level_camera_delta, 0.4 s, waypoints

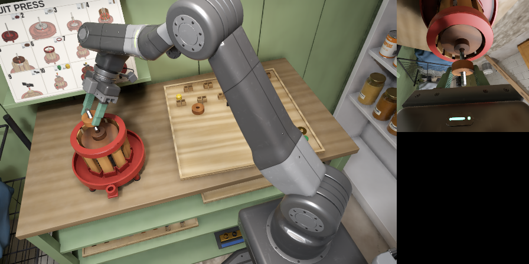R -344 579 582, -45 77 -45, 71 0 -71, 49. Base. Camera 833, -4 75 66, 100 5 0

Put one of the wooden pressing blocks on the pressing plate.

R500544500500500500490 B500500500
